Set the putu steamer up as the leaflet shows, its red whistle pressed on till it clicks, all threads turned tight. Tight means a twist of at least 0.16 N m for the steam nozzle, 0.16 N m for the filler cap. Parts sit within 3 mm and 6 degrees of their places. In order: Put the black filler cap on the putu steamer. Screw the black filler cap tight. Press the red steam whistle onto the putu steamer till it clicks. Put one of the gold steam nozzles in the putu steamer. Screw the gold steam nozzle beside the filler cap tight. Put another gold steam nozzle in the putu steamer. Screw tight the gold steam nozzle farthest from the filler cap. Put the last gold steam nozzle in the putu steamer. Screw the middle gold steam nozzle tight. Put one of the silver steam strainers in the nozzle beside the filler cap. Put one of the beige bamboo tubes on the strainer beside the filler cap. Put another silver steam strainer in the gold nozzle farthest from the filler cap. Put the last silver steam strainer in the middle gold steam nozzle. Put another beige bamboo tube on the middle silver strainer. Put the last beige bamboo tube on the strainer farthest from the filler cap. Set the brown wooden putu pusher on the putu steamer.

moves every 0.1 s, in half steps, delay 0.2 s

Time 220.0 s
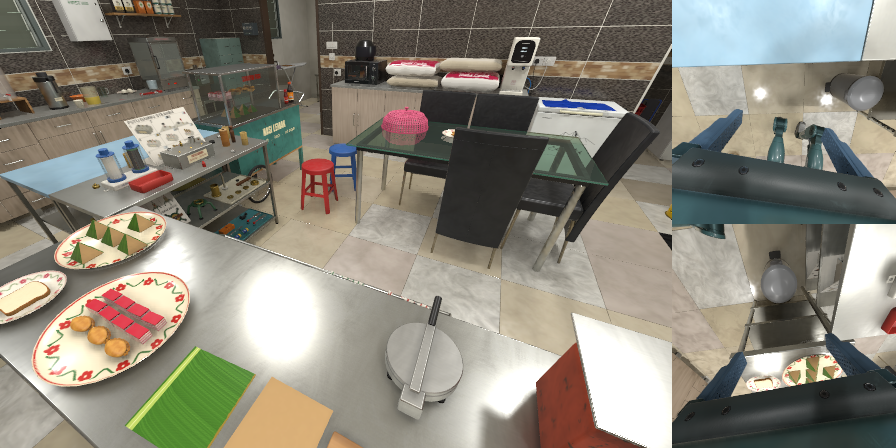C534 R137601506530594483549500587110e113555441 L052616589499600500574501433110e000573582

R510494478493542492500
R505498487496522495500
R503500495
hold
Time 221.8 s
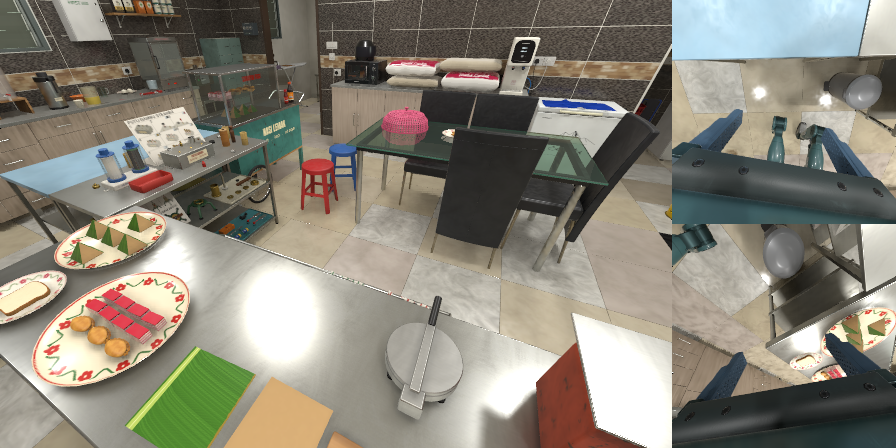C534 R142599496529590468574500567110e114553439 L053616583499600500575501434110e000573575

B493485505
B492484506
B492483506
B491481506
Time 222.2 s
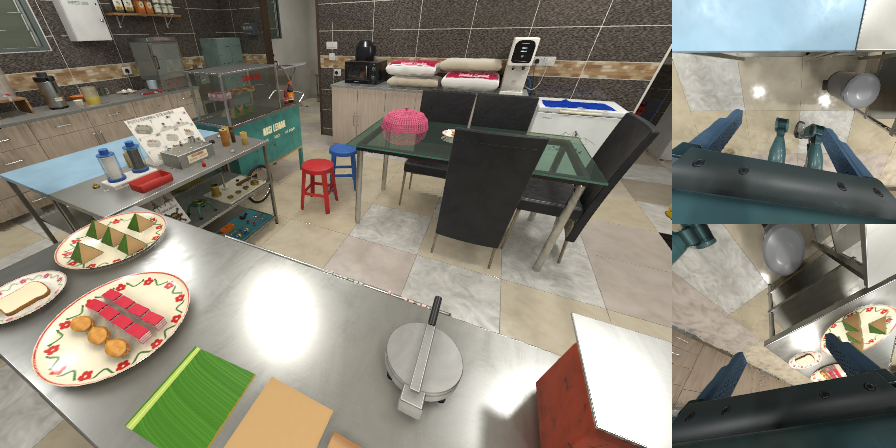C534 R145599492529590468573500568110e117553435 L054616578499600500576501435110e000573568

B491480506
B490479507
B490478508
B490476508
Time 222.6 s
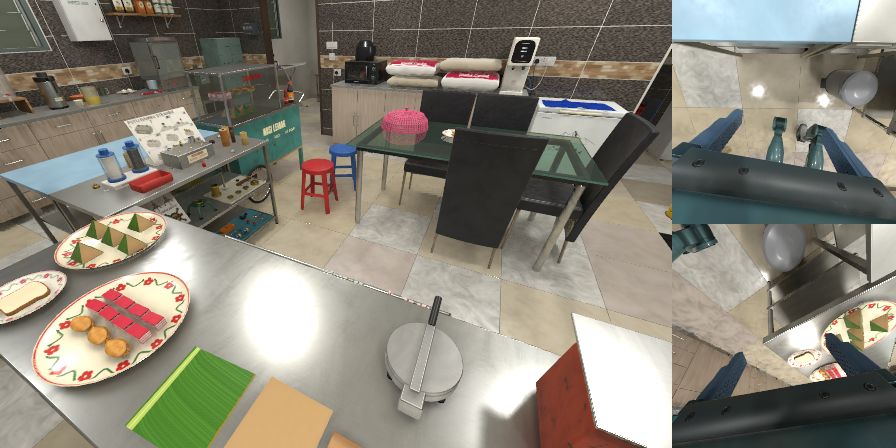C534 R148599486530590469572500569110e121553428 L056616570499600500577501437110e000573559

B489475508
B488474508
B488474509
B488473509
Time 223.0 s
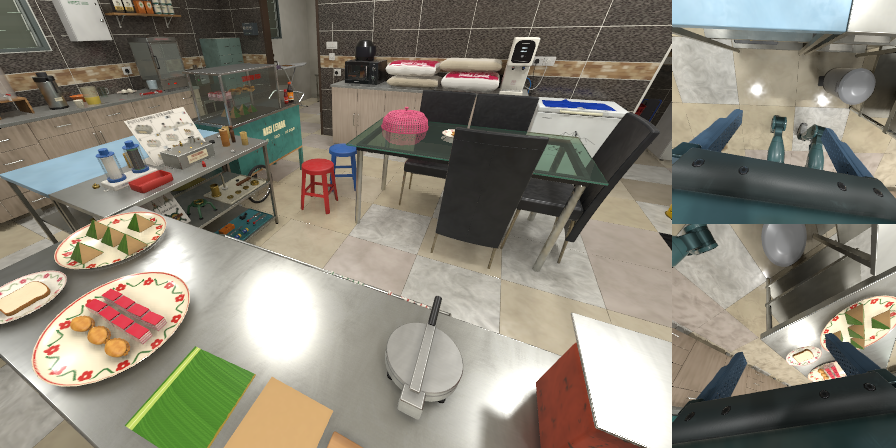C534 R152599479531590470570500571110e127553421 L058616561499600500579501439110e000573548

B487471509
B486470510
B486469510
B486469510
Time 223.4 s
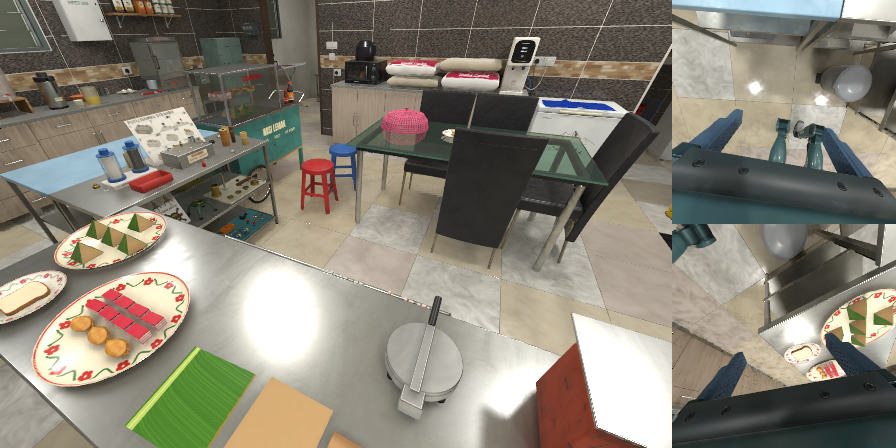C534 R157599470531590471568500573110e133553412 L061616550499600500581501441110e000573535

B485468511
B485467511
B485466511
B484465511
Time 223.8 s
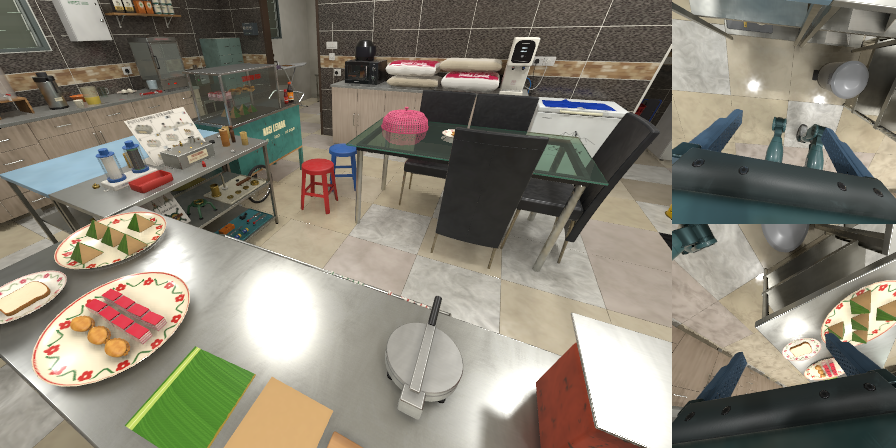C534 R163599461532590472566500575110e141553402 L064616538499600500583501444110e000573521

B484465512
B484464512
B484463512
B483462512
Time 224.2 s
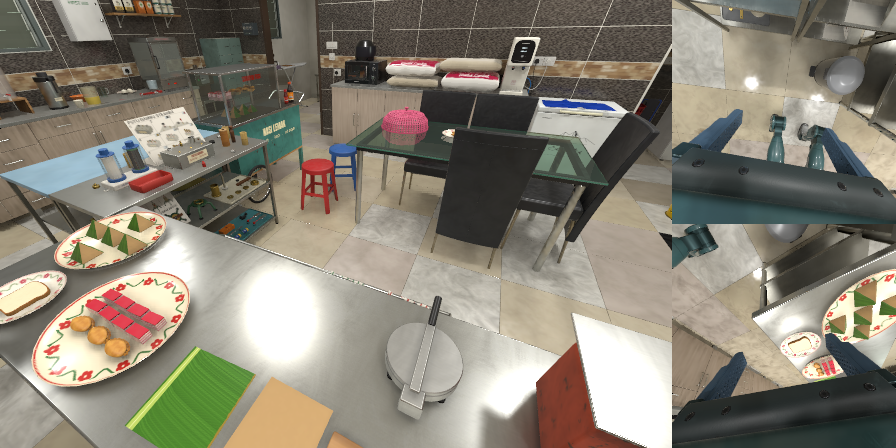C534 R170599452533590473563500577110e150553392 L068616524499600500584501446110e000573505

B483462513
B482462513
B482461513
B482460513
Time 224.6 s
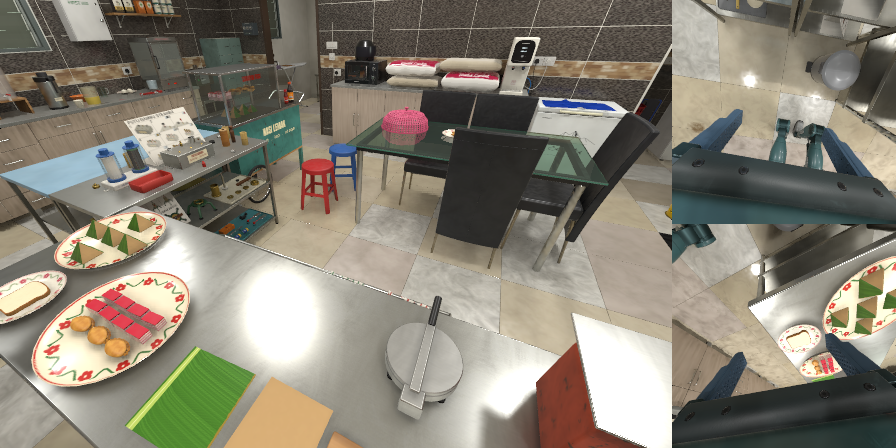C534 R178599442534590474560500580110e160553381 L074616511499600500586501450110e003573488

B482460513
B482460513
B482459514
B482458514
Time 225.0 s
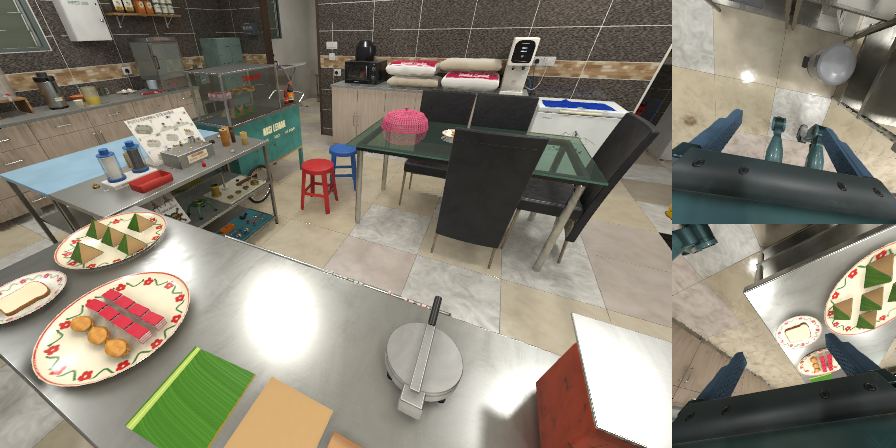C534 R186599431535590475557500582110e171553370 L080616496499600500588501453110e010573471

B481458514
B481458513
B481458514
B481458514
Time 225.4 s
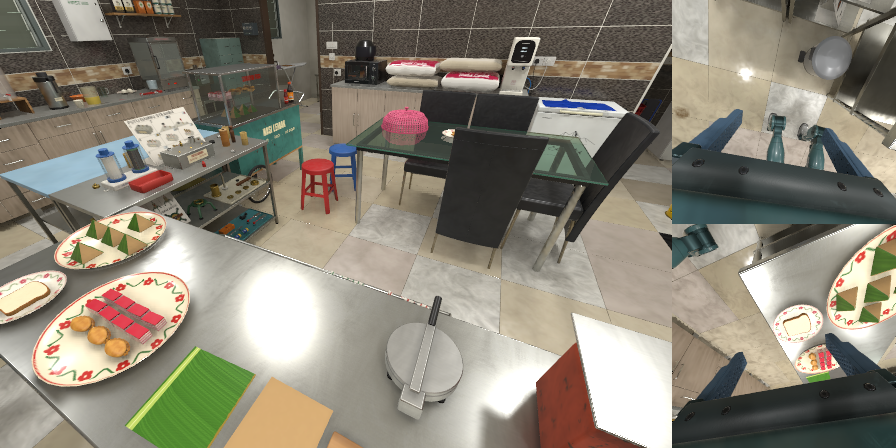C534 R196599421536590477554500584110e183553359 L087616481499600500590501457110e018573453

B481458514
B481458514
B481457514
B481457514
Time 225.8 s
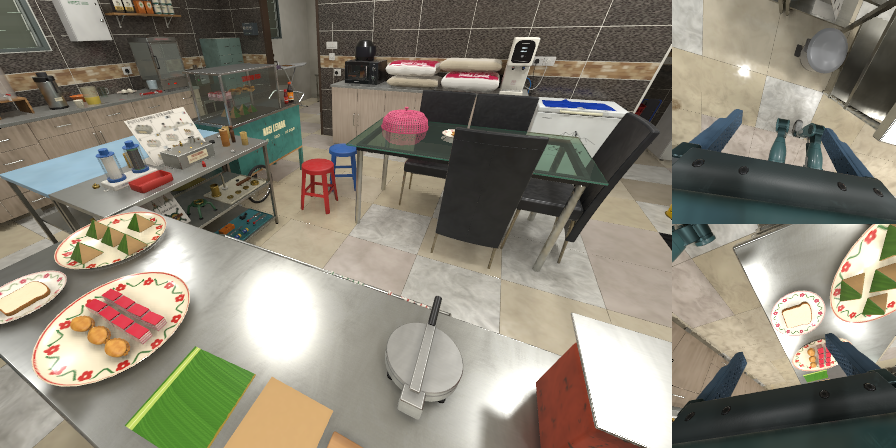C534 R206599411537590478550500586110e196553348 L094616466499600500592501461110e027573436

B481457514
B481458514
B481458514
B481458514
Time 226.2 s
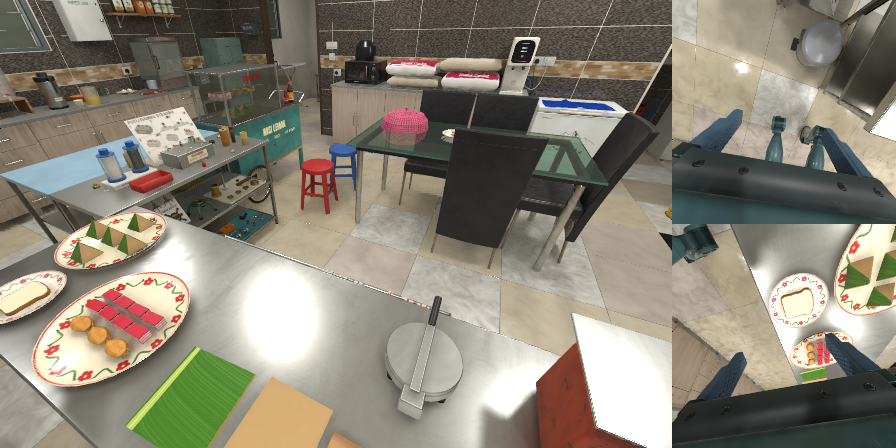C534 R216599401538590480547500588110e209553338 L102616452499600500593501464110e037573418

B481458514
B481458514
B481458514
B481459513
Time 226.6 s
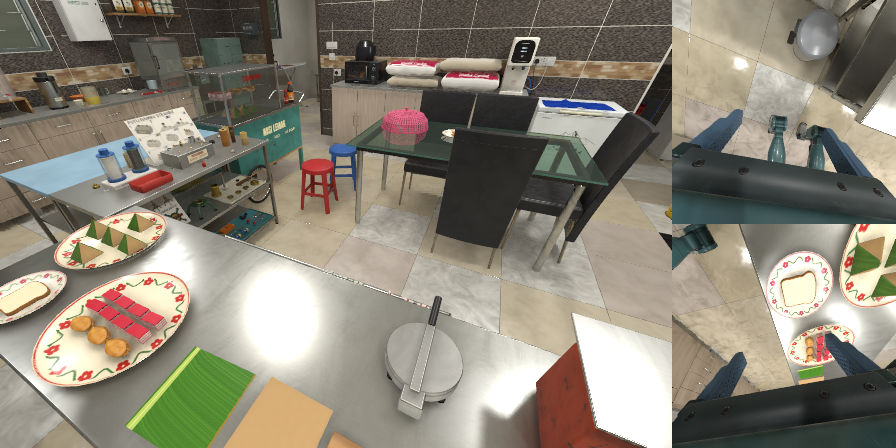C534 R227599392539590481543500590110e222553328 L111616438499600500595501468110e047573402

B481459513
B482459513
B482460514
B482460513
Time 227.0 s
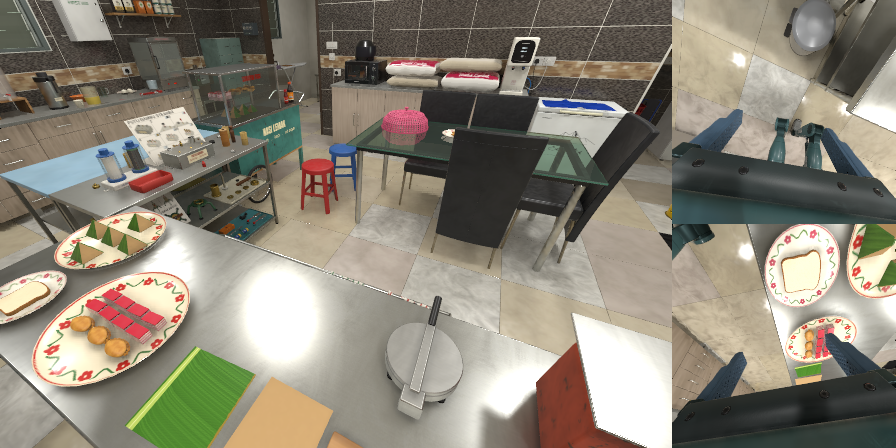C534 R238599383540590483539500592110e236553320 L120616424499600500596501472110e057573386

B482461513
B483461513
B483462513
B483462512
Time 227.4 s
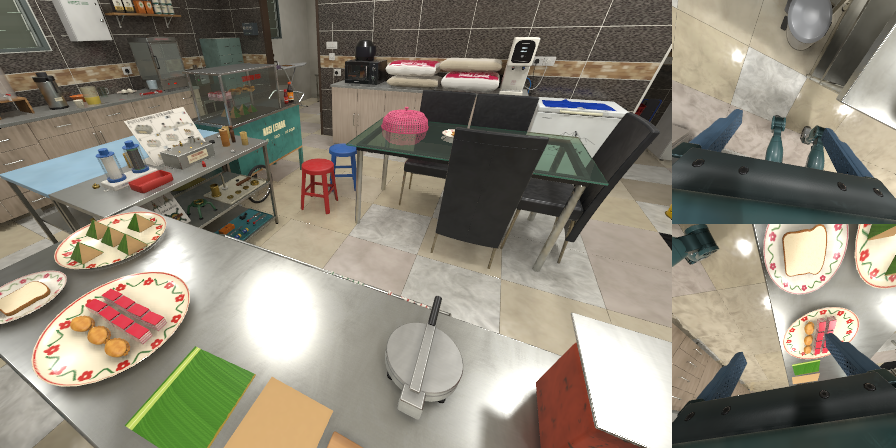C534 R248599375540590485536500593110e249553312 L129616412499600500597501476110e068573371

B483463512
B484464512
B484465512
B484465511
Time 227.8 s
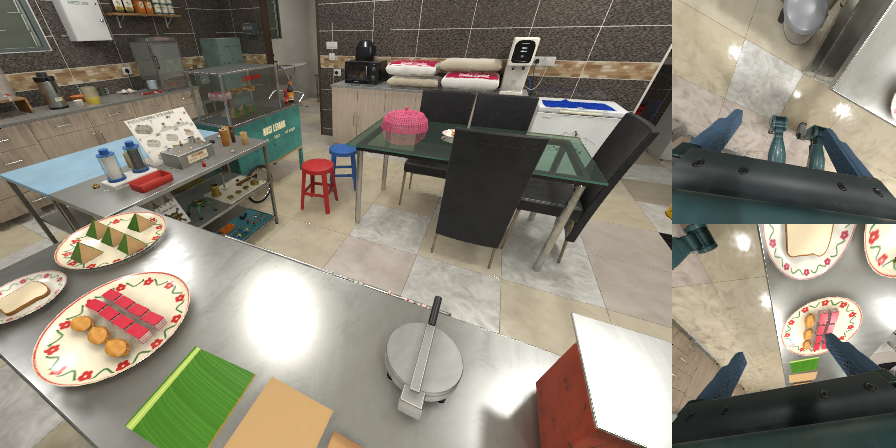C534 R259599368541590486532500595110e261553305 L138616400499600500598501480110e079573357

B484466511
B485467511
B485467511
B486468511
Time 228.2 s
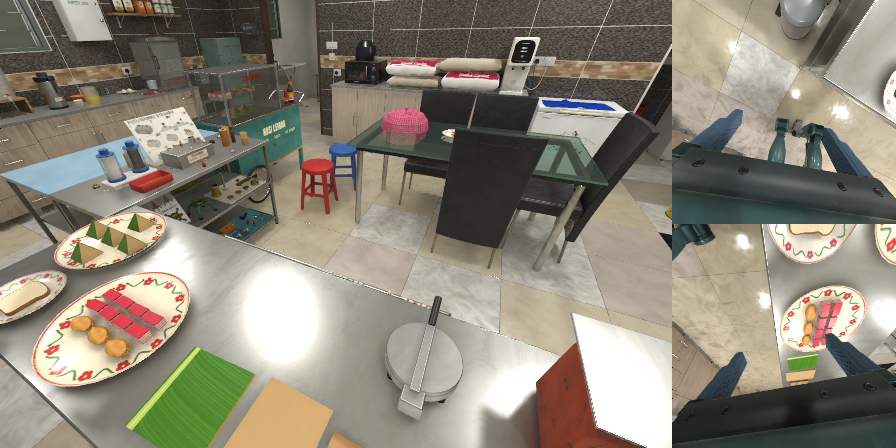C534 R268599362541590488529500596110e273553299 L147616390499600500599501483110e089573345

B486469510
B487470510
B487471509
B487472509
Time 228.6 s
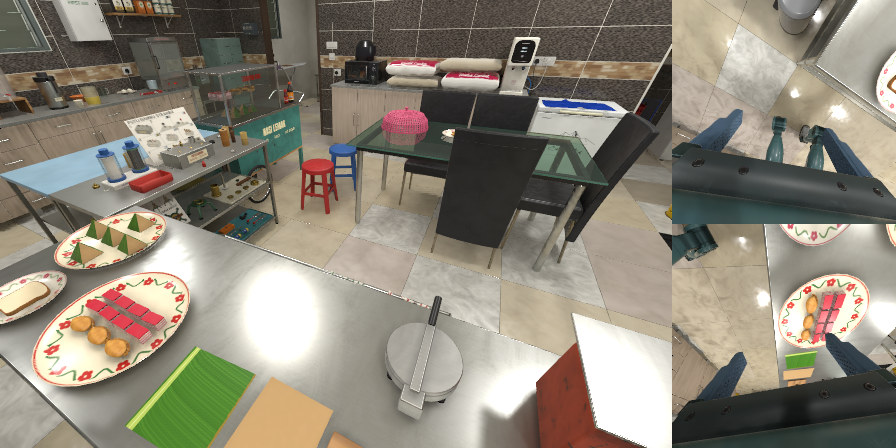C534 R277599357542590489526500597110e284553294 L155616381499600500599501486110e098573334

B488474509
B488475509
B489475508
B489476508
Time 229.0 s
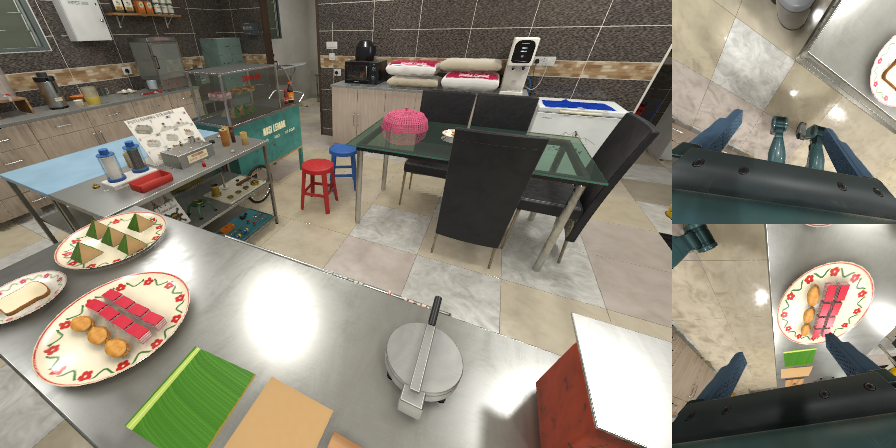C534 R285599352542590490523500597110e294553290 L162616374499600500599501489110e107573325

B490477507
B490479507
B491480507
B491481507
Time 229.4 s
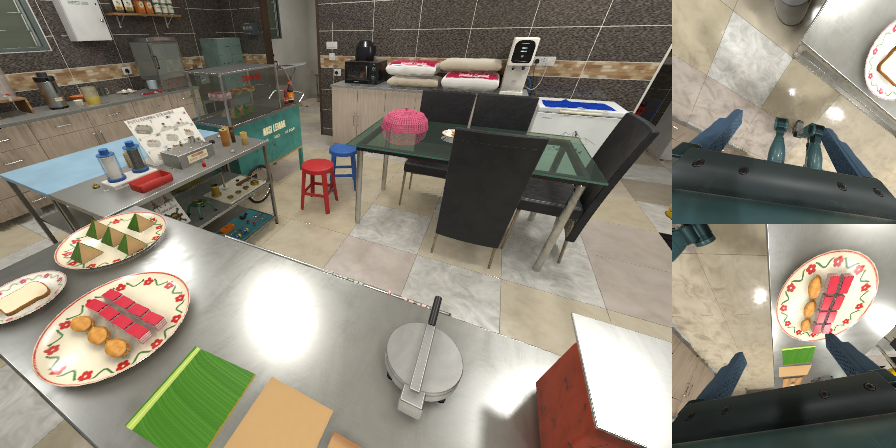C534 R292599349542590491521500598110e302553286 L169616367499600500600501491110e115573318

B492482506
B492483505
B493484505
B493486505
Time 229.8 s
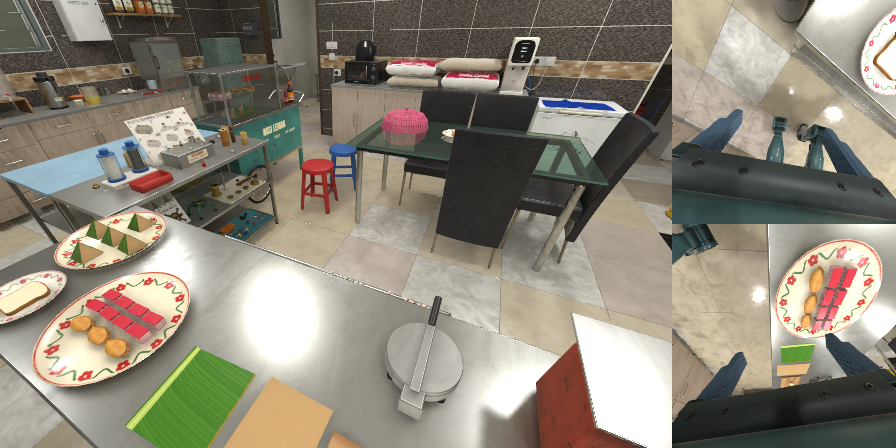C534 R298599346542590492520500598110e309553284 L174616362499600500600501493110e121573312

B494487504
B495488504
B495489504
B496491503
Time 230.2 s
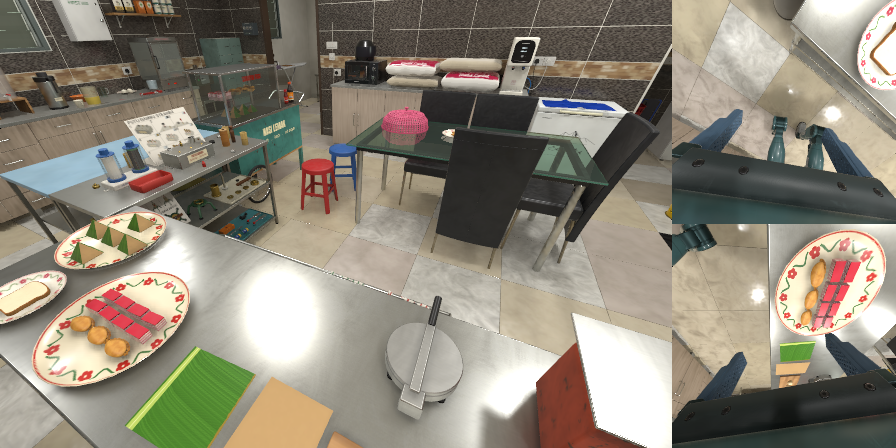C534 R302599344542590492518500598110e314553282 L178616359499600500600501494110e125573307

B496492502
B497493502
B497494502
B498496502
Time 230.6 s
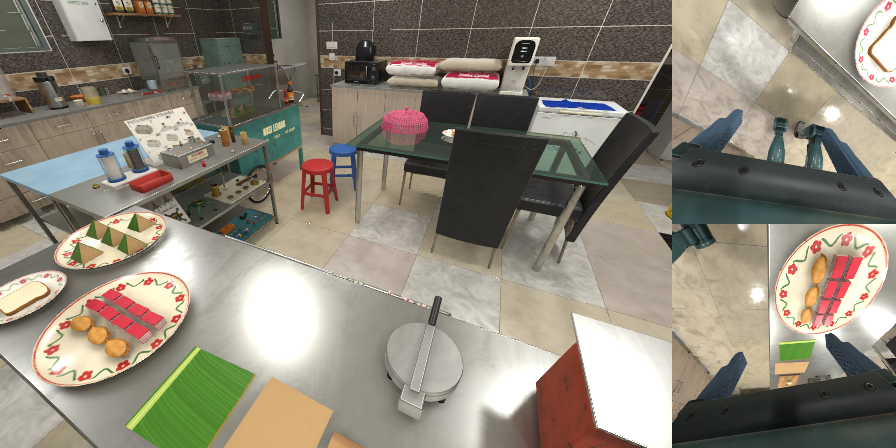C534 R305599343542590493517500598110e317553281 L181616357499600500600501495110e128573305

B499497501
hold
hold
hold
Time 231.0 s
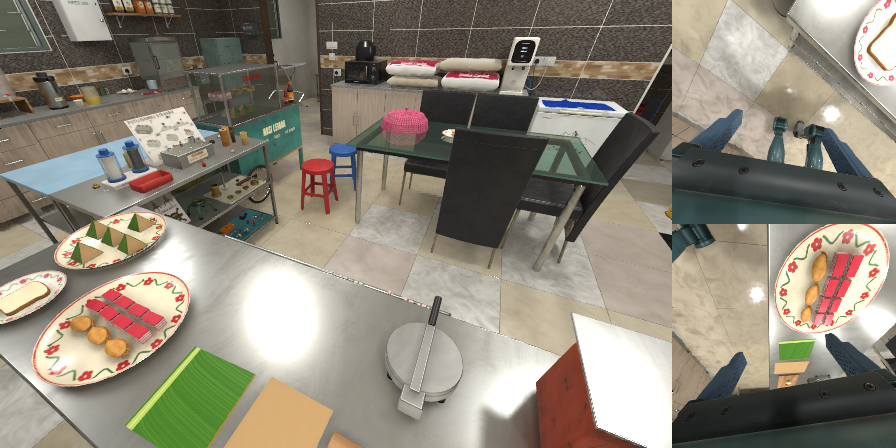C534 R306599343542590493517500599110e318553281 L182616356499600500600501495110e129573304

hold
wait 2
B500499500
B499498500
B497496500
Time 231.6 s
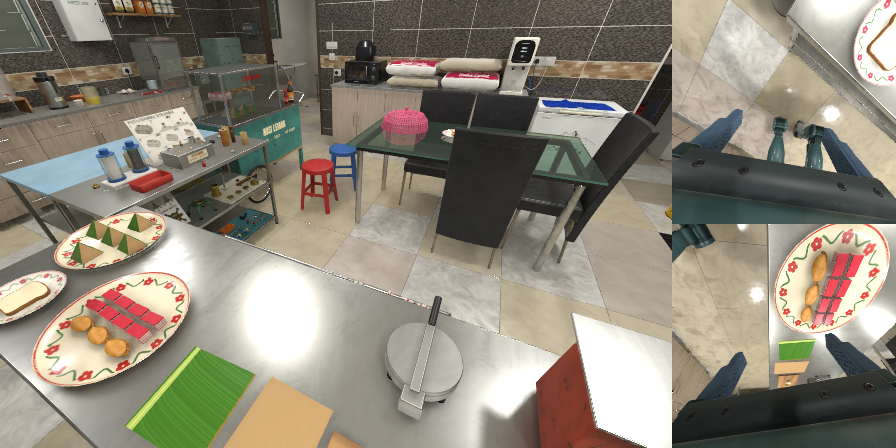C534 R306599343543590493517500599110e318553281 L182616356499600500600501495110e129573304

B496494500
B496492500
B495490500
B494488500
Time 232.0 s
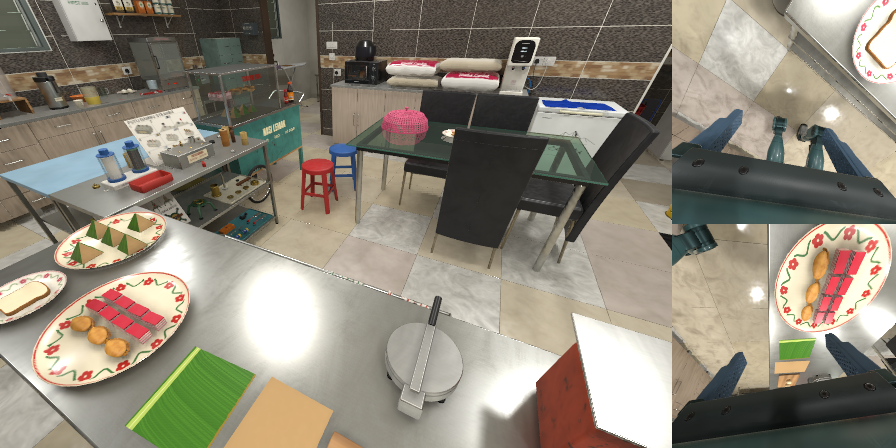C534 R308599341543590493517500599110e320553279 L184616354499600500600501495110e132573302

B492486500
B492484500
B491483500
B490482500
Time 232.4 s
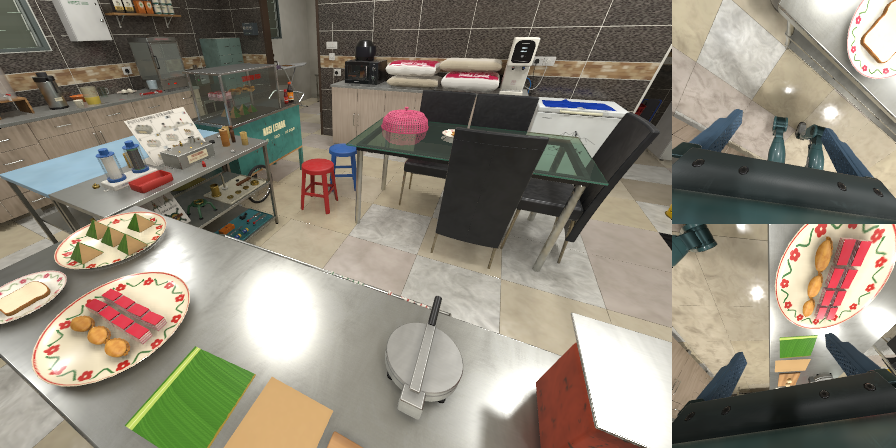C534 R313599338543590493517500599110e326553276 L189616351499600500600501495110e137573299

B489480500
B488478499
B487476499
B486474500
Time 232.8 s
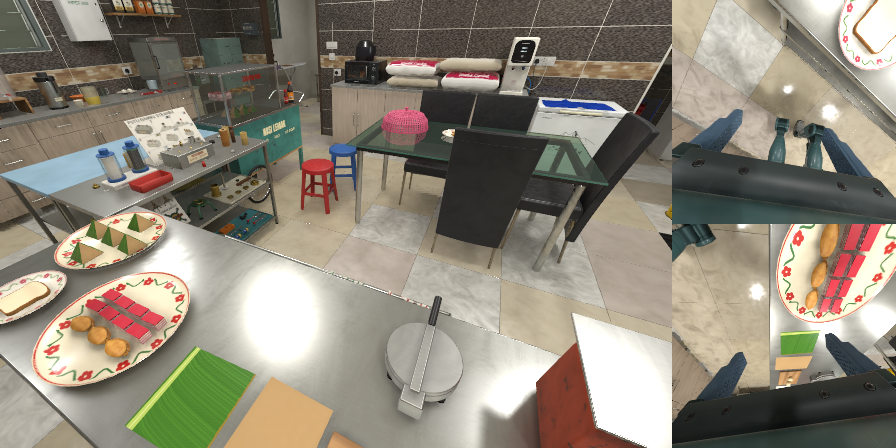C534 R322599333543590493517500599110e334553271 L198616346499600500600501495110e146573294

B486473500
B485472500
B484471500
B483470500
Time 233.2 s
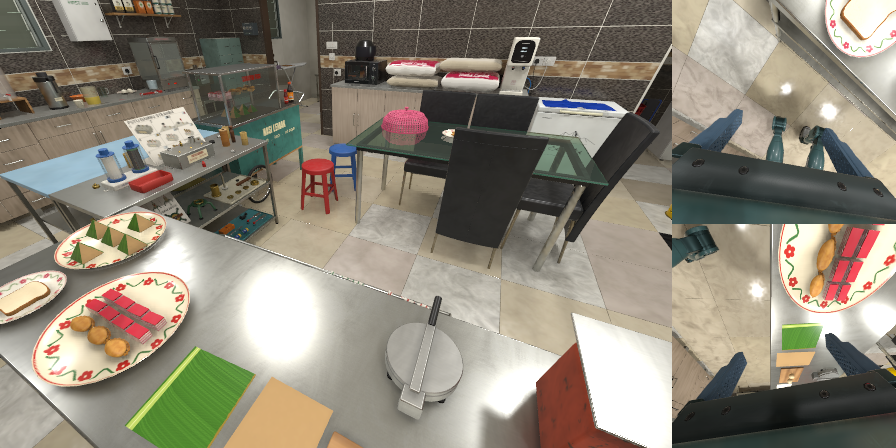C534 R333599326543590493517500598110e345553264 L209616340499600500600501495110e157573288

B483468500
B482466500
B482466499
B481465499
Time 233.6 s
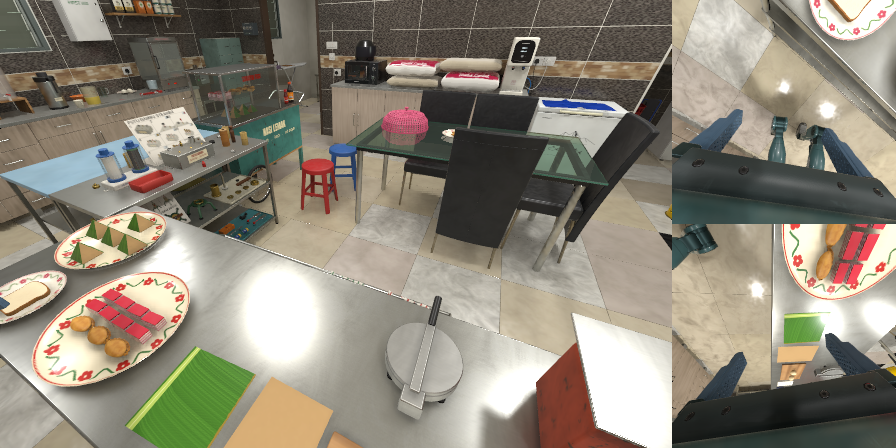C534 R346599318542590493517500598110e359553256 L222616332499600500600501495110e170573280

B480464500
B480462500
B480461500
B479461500
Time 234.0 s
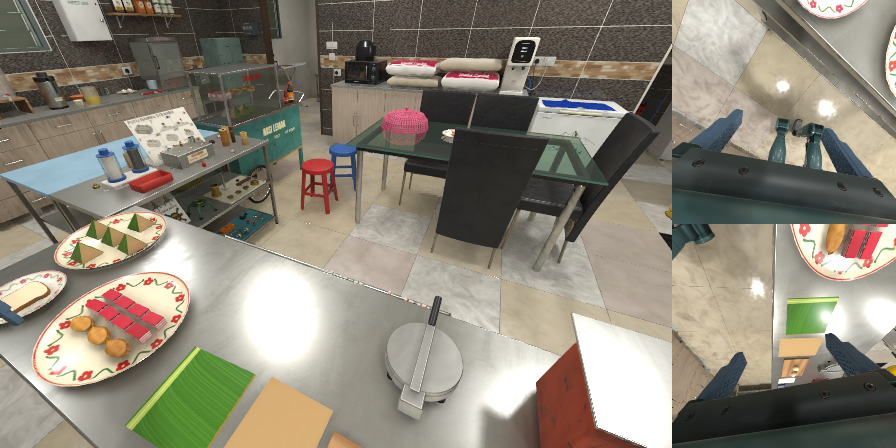C534 R361599309543590493517500598110e374553247 L237616322499600500600501495110e185573271

B478461500
B478460499
B479460499
B478459500
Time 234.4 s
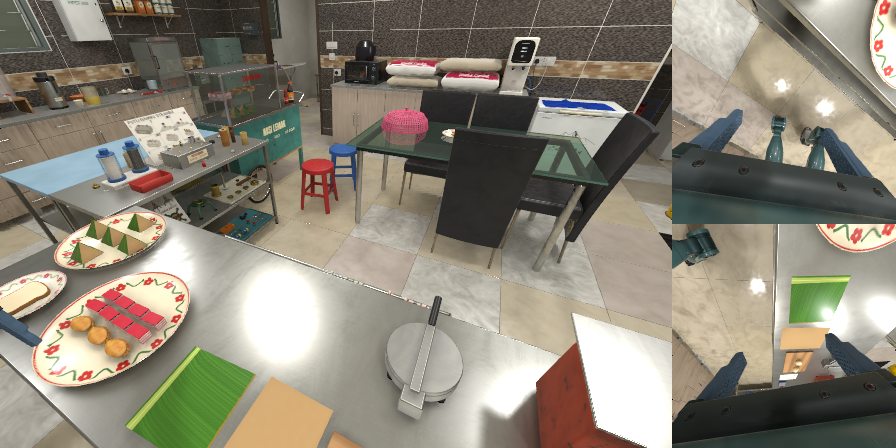C534 R378599299542590493518500598110e390553237 L254616312499600500600501495110e202573261

B478459500
B478459500
B478458499
B477458500
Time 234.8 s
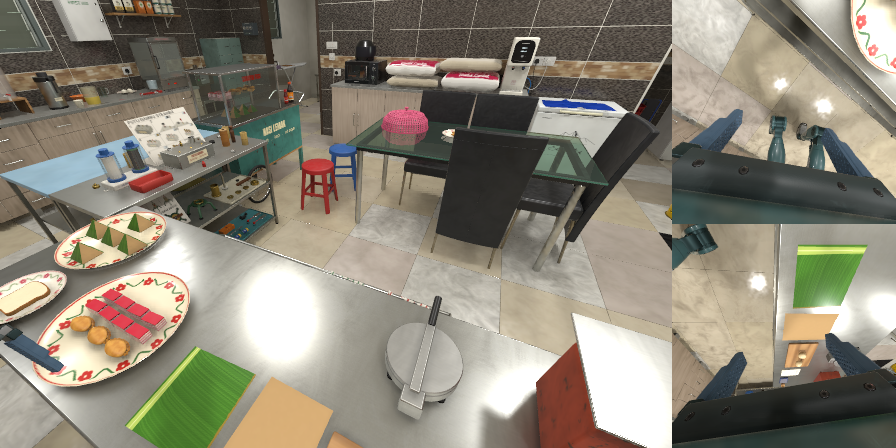C534 R395599288542590492518500598110e407553226 L271616302499600500600501494110e219573251

B477458500
B478459500
B478459499
B478459499
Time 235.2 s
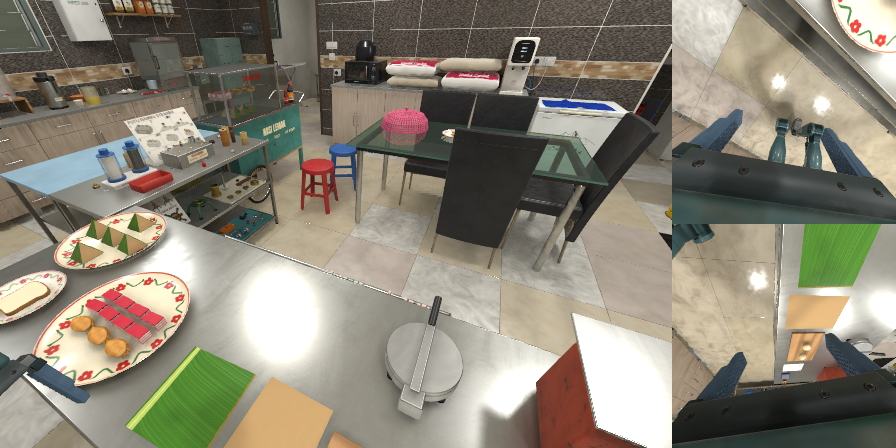C534 R413599278542590492518500598110e425553216 L289616292499600500600501494110e236573240

B478459500
B478460500
B478460500
B479461499
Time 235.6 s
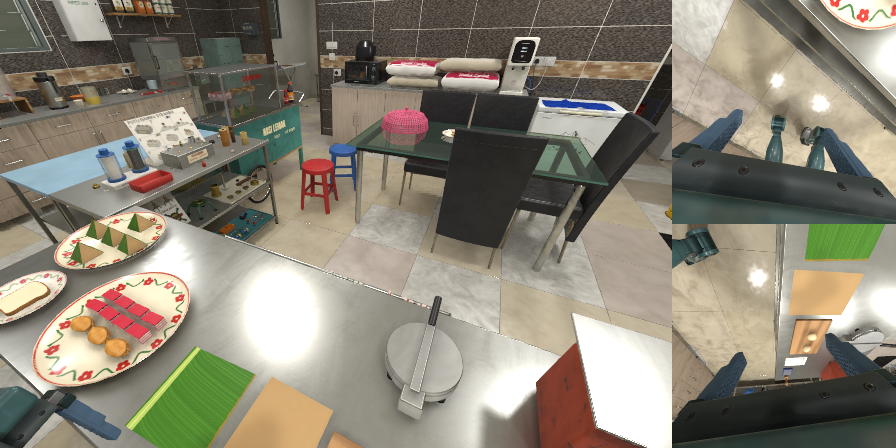C534 R430599267542590492518500598110e442553205 L306616281499600500600501494110e253573230

B479461500
B480462500
B480463500
B481464499
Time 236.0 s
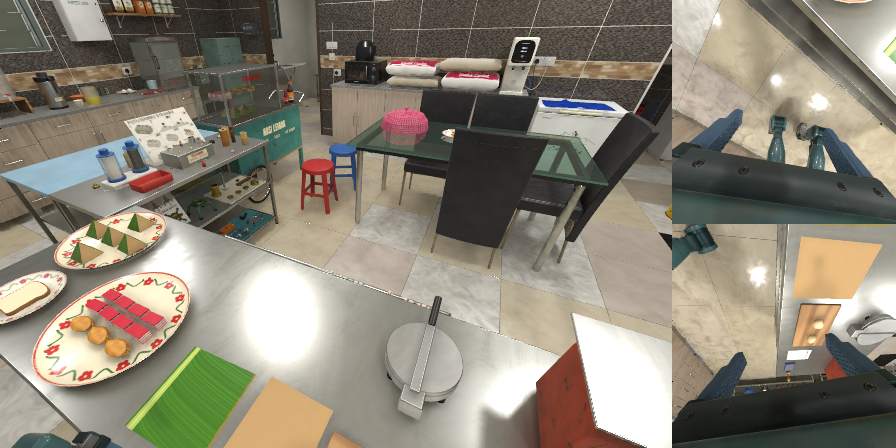C534 R446599257542590492518500598110e458553195 L322616272499600500600501494110e269573220

B481465500
B482466500
B482467500
B483468499
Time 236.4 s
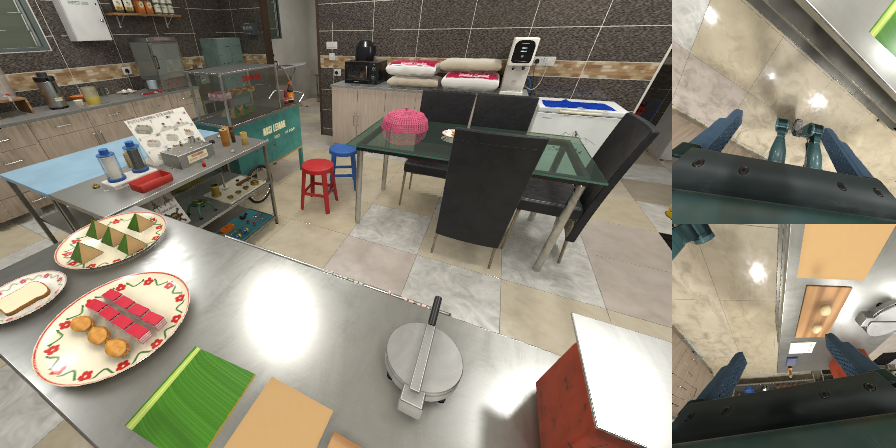C534 R461599248542590492518500598110e473553186 L337616263499600500600501494110e284573211

B484470499
B484471500
B485473500
B486474500
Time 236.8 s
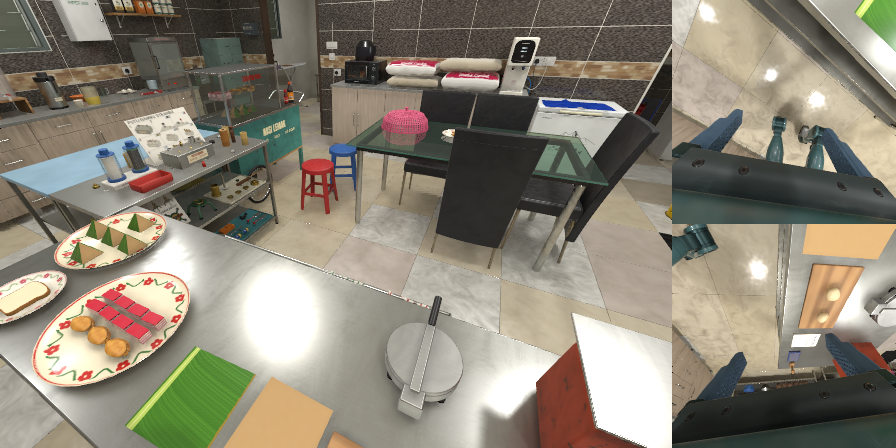C534 R473599241542590492518500598110e485553178 L350616255499600500600501494110e297573204

B487475500
B487477500
B488479500
B489480500
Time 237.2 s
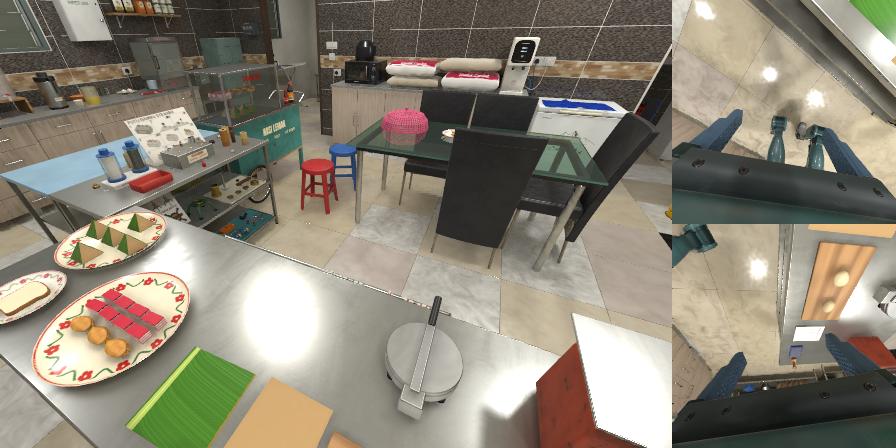C534 R484599234542590492518500598110e496553172 L360616249499600500600501494110e307573197

B491482500
B492484500
B492485500
B493487500
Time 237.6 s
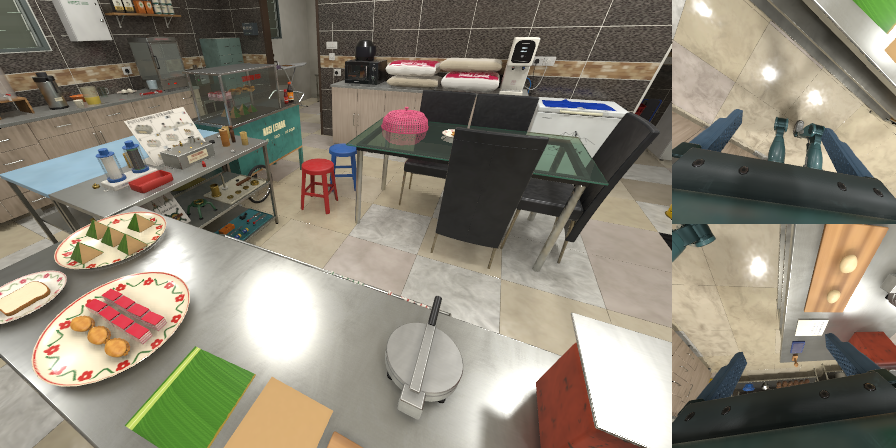C534 R492599229542590492518500598110e503553167 L368616244499600500600501494110e315573193

B494489499
B495491499
B496492500
B497494500
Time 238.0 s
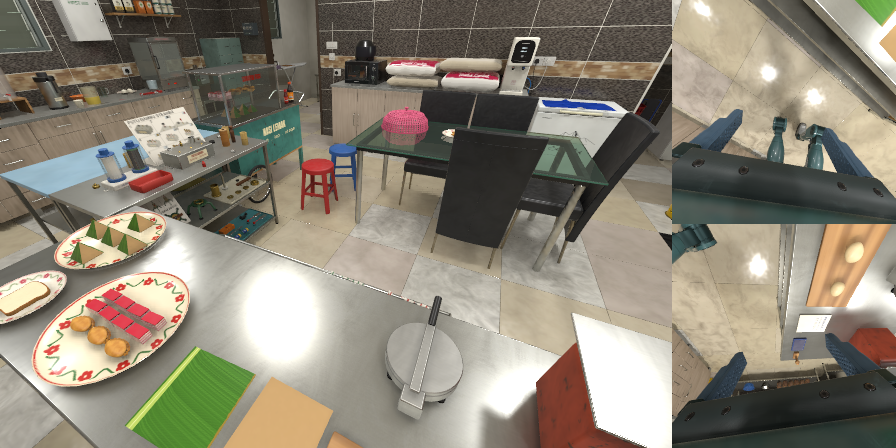C534 R496599226542590492518500598110e508553164 L373616241499600500600501494110e320573190

B498496500
hold
hold
B499498500
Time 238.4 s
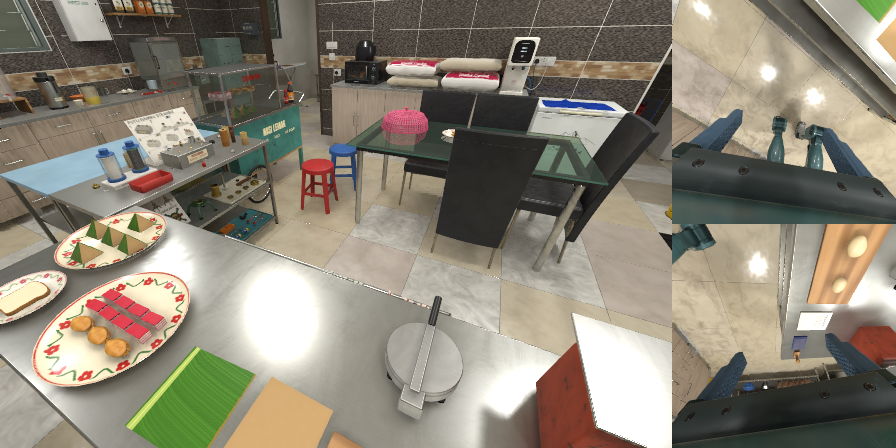C534 R498599225542590492518500598110e510553163 L374616240499600500600501494110e322573189

B498496500
B497494500
B496492500
B495491500
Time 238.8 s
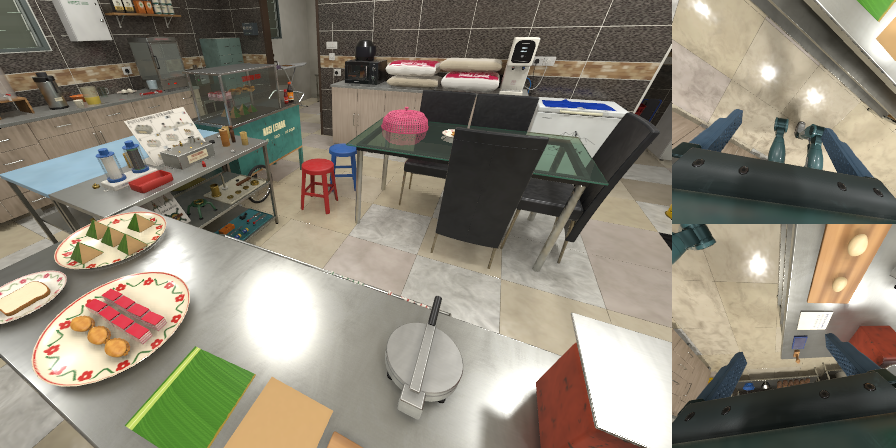C534 R499599225542590492518500598110e511553162 L376616239499600500600501494110e323573188

B495489500
B494487500
B493485500
B492484500
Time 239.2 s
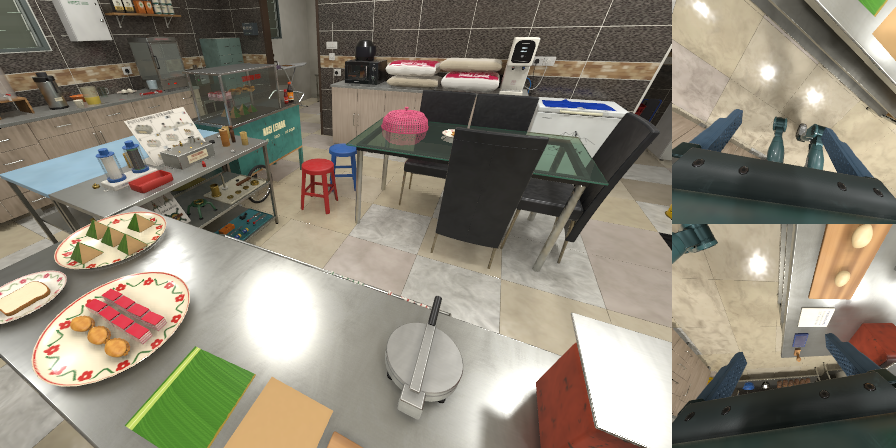C534 R504599222542590492518500598110e516553160 L380616237499600500600501494110e327573185

B491482500
B491480500
B490478500
B489477500
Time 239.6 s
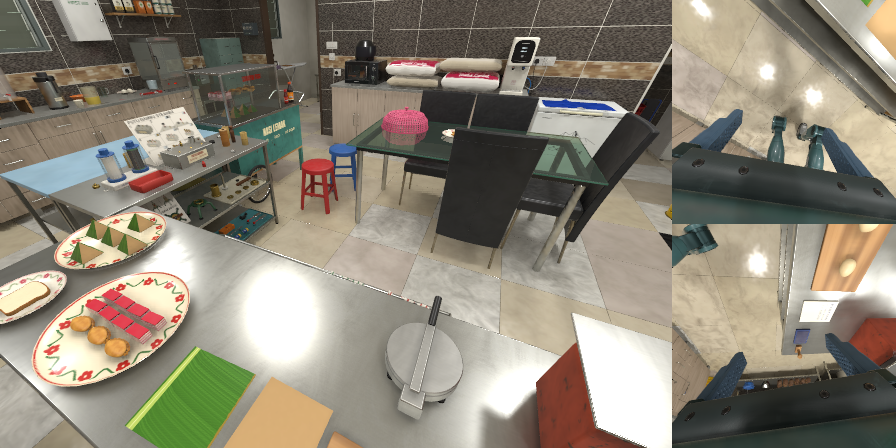C534 R511599218542590492518500598110e523553156 L387616233499600500600501494110e335573181

B488476500
B488474500
B487473500
B486471500
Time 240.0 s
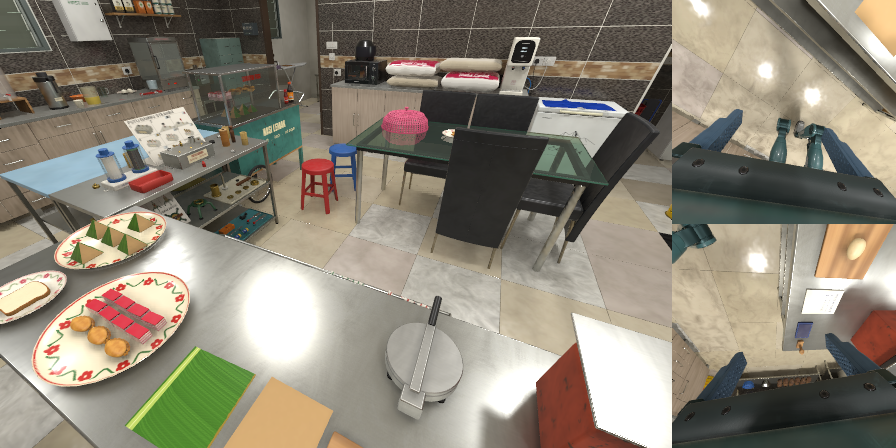C534 R521599212542590492518500598110e533553150 L397616227499600500600501494110e345573176

B486470500
B485469500
B484468500
B484466500
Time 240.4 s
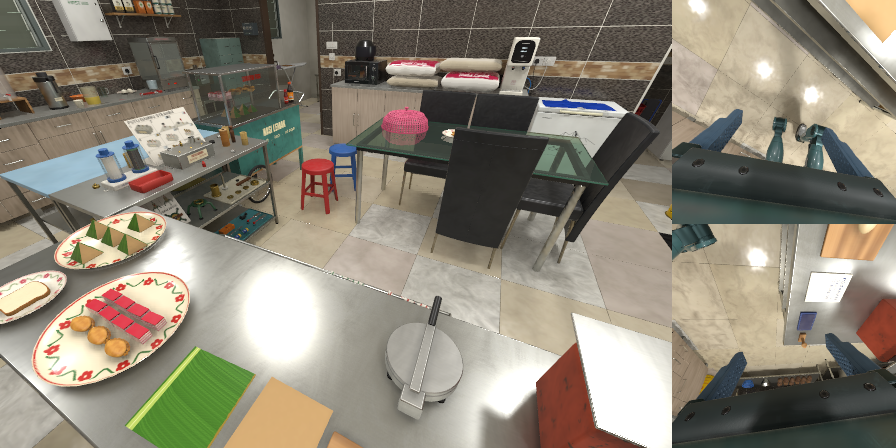C534 R534599206542590492518500598110e546553143 L410616220499600500600501494110e357573169

B484465500
B483464500
B482463500
B482463500
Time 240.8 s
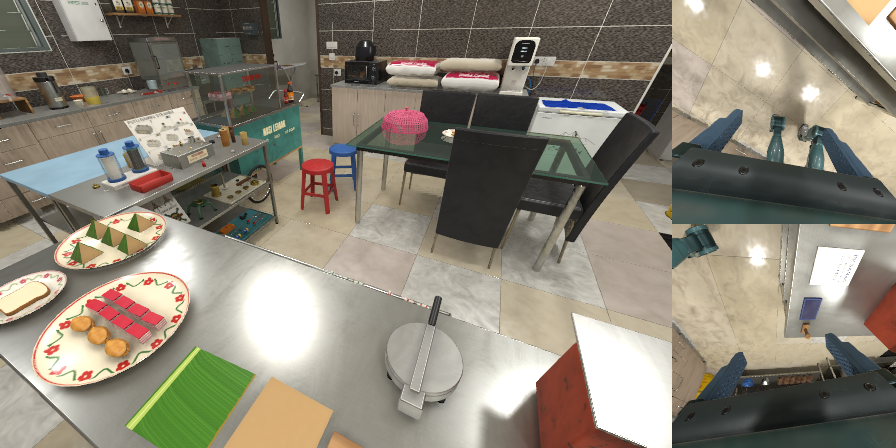C534 R548599198542590492518500598110e560553135 L424616213499600500600501494110e372573161

B482462500
B482461500
B481460500
B481460500
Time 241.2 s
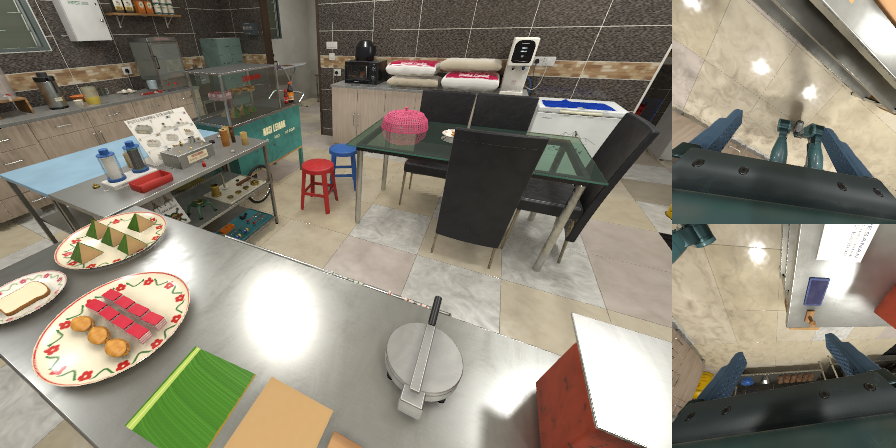C534 R564599189542590492518500598110e576553127 L440616204499600500600501494110e387573152

B480459500
B480459500
B480459500
B481459500
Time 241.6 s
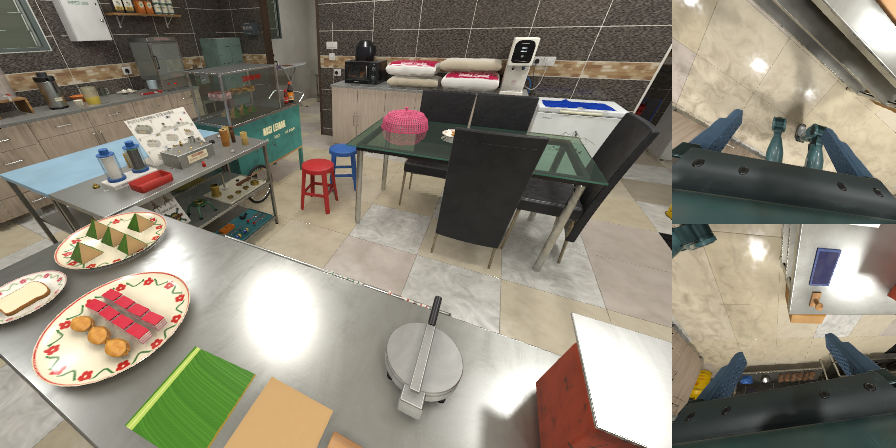C534 R581599180542590492518500598110e593553117 L457616194499600500600501494110e404573143

B480458500
B480458499
B480458499
B481459500
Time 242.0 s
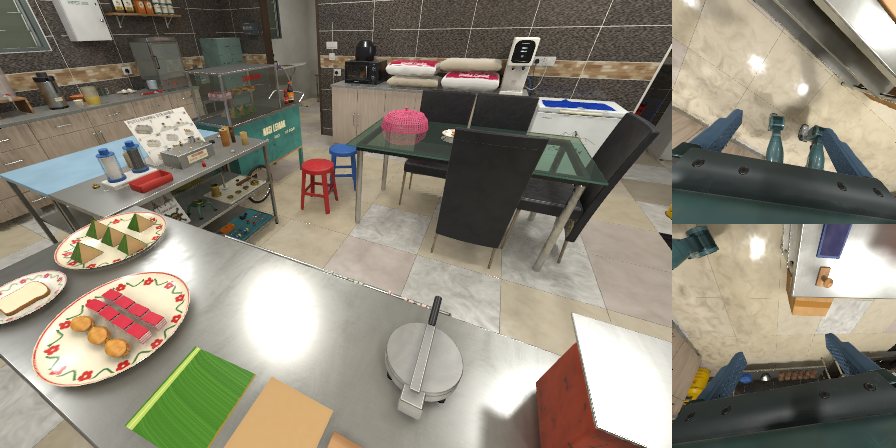C534 R598599170542590492518500598110e610553108 L475616185499600500600501494110e422573133

B480459500
B480459500
B481459500
B481460500
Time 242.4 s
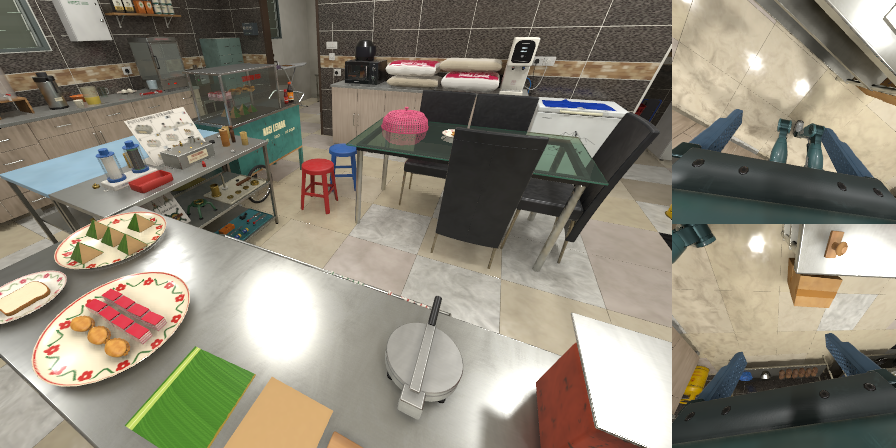C534 R616599160542590492518500598110e627553098 L492616175499600500600501494110e439573124

B481460500
B481461500
B482461500
B482462500
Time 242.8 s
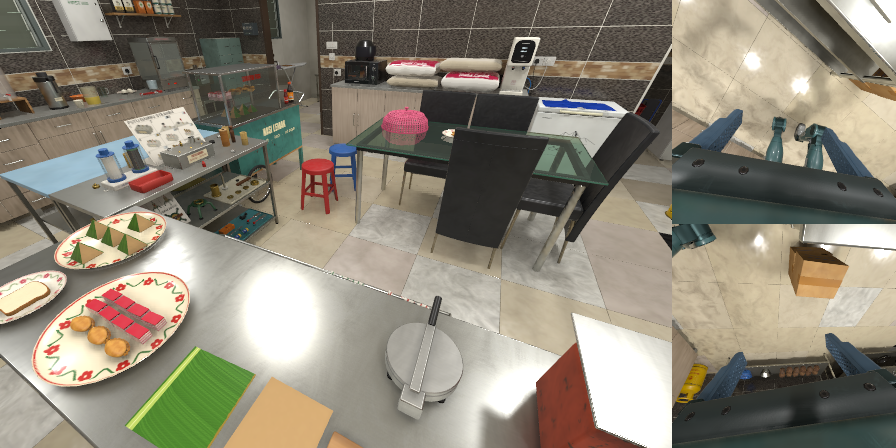C534 R632599151542590492518500598110e644553089 L508616166499600500600501494110e456573115

B482463500
B483464500
B483465500
B484466500
